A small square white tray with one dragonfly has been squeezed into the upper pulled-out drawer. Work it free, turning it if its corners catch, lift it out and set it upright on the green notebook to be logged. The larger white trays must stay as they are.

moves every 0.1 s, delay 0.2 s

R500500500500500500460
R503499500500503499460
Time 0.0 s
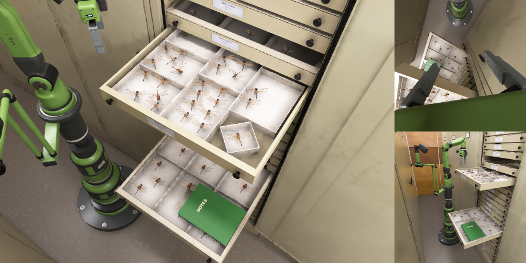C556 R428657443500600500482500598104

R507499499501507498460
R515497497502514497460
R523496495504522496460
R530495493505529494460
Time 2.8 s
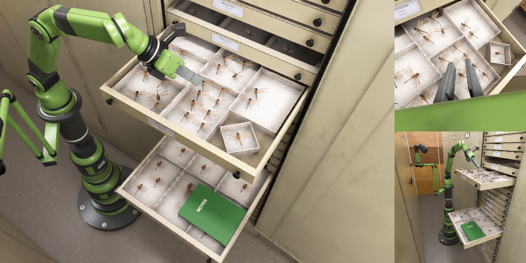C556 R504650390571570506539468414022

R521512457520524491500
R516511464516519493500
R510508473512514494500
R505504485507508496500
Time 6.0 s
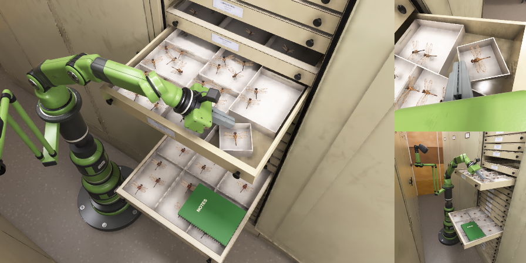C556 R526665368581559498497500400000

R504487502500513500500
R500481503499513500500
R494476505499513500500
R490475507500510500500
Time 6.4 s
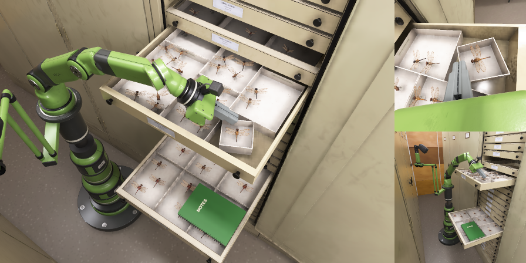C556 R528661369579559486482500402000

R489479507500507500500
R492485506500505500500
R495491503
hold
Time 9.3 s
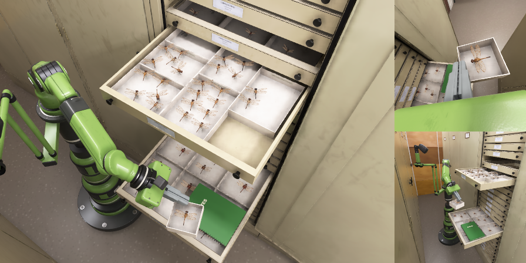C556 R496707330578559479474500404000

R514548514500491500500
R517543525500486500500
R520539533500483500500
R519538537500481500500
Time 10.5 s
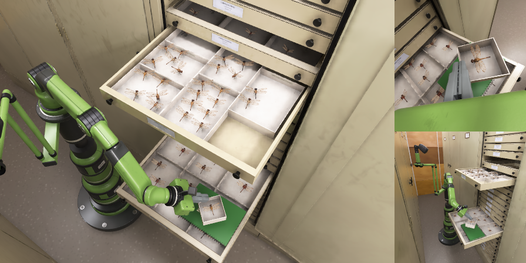C556 R511761359578559520525500403000

hold
hold
hold
R500504500
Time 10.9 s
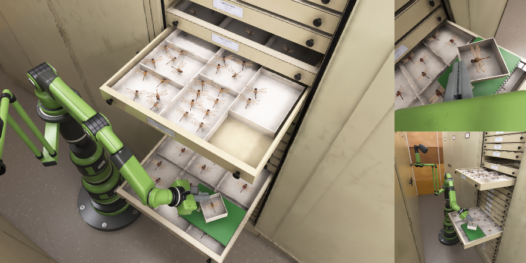C556 R512767363577559524530500405000

R500510500
R500517500
R500520500
R499520500
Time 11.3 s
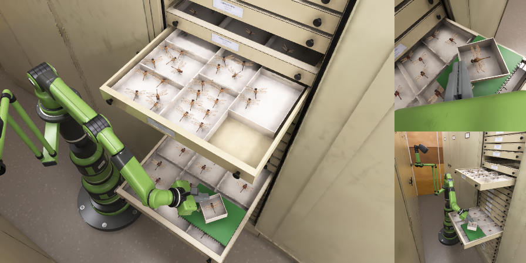C556 R512770363577559524530500405000

R500516500
R500511499
R500507500
hold
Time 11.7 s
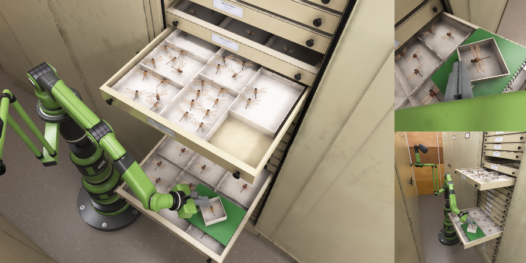C556 R512777363577559524530500405000

R500501500
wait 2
R500500500500500500510
R500500500500500500508
hold
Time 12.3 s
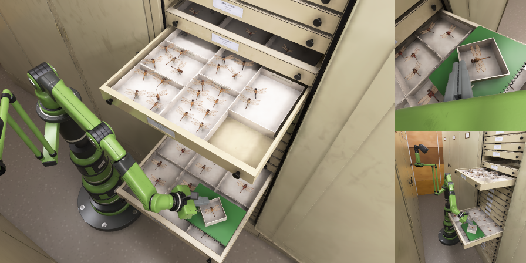C556 R512778363577559524530500405000

hold
R500498500
R500494500
R500488500
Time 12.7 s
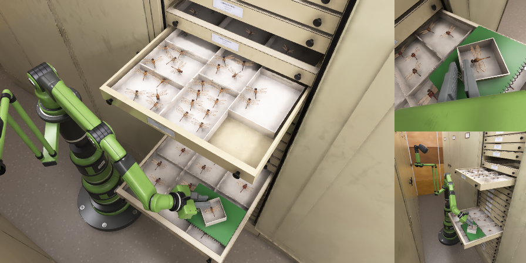C556 R512778363577559524530500405014

R500482500
R500480500
R500483500
R500490500
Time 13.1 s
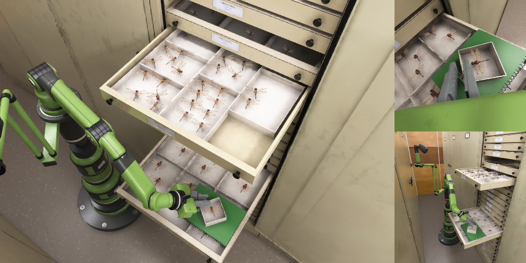C556 R512774363577559524530500405014

hold
hold
R500500500
hold
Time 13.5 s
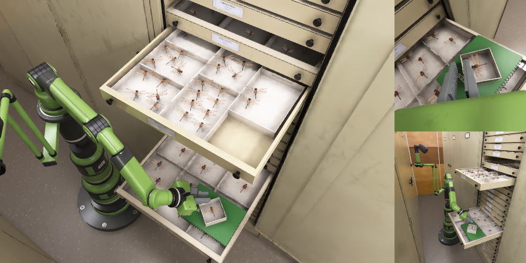C556 R512769363577559524530500405014

R499499500500500500540
R497494498500500500540
R495487495500502500540
R491476491500504500540
R487466490500505500540
R486458491500506500540
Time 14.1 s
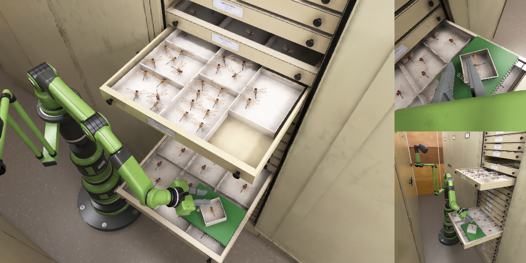C556 R510766362577559523528500404033

R488457494500506500540
R492466498500505500536
R495477500500503500500
R497488501
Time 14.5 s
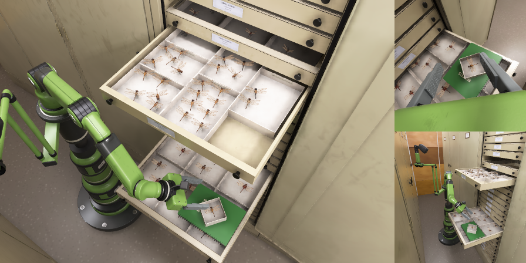C556 R505750358579559516521500402090

hold
hold
hold
hold
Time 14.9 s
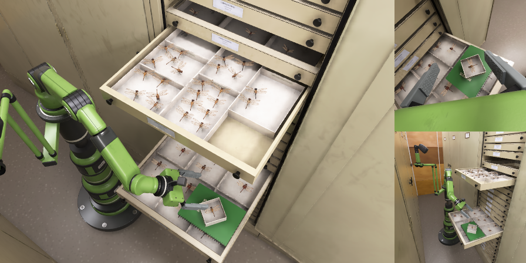C556 R504746359580559515519500402104

hold
hold
hold
hold
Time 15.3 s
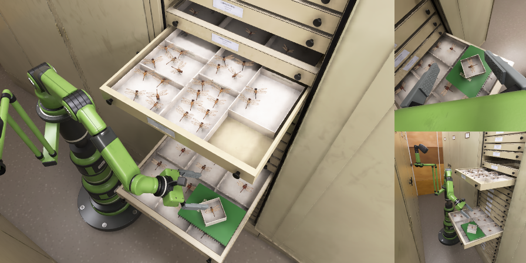C556 R504746359580559515519500402104

hold
hold
hold
hold
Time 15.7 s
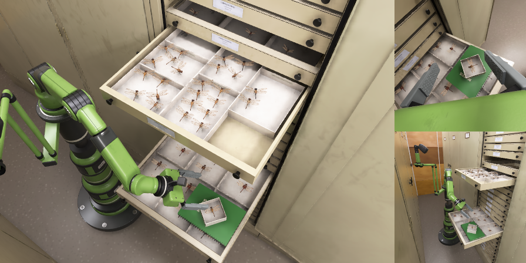C556 R504746359580559515519500402104

done
